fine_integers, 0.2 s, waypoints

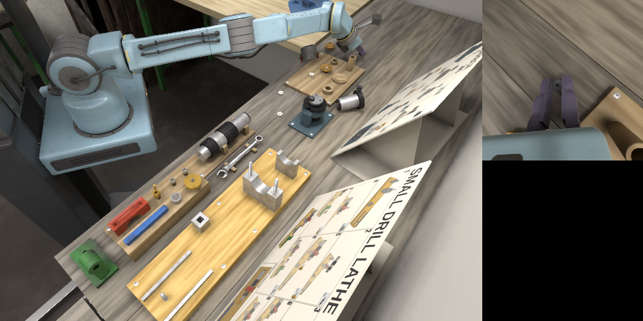R 922 45 37, 71 -8 -70, -12 -99 0, 14. Base. Camera 254 -739 636, 17 60 -78, 95 -30 -2
92227,4536,3654,28496,-1656,12026,1361,0,0,0

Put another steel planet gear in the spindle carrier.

90956,3688,5853,28533,-1533,12041,976,-13,-4,0
